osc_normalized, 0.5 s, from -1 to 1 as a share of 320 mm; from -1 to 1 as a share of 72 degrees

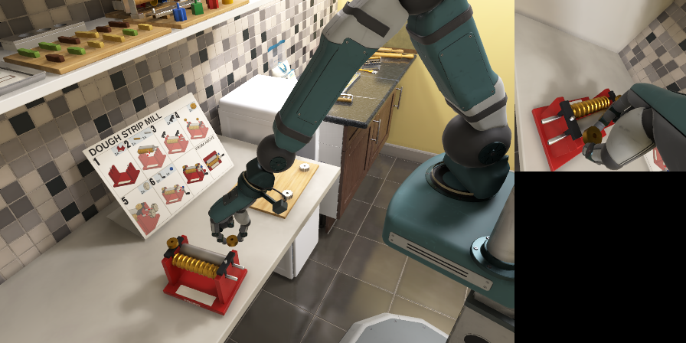R 393 382 1010, 2 -2 -100, 65 76 -1, 10, tips 15 29 124, 16 64 125, 7 45 63. Base. Camera -51 699 1585, 59 -55 -59, -72 -69 -8

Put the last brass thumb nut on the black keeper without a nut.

[-0.028, 0.082, -0.020, 0.001, -0.004, 0.031, 1.00, 0.000, 0.000, 0.000, 0.000, 0.000, 0.000, 0.000, 0.000, 0.000, 0.000, 0.000, 0.000]
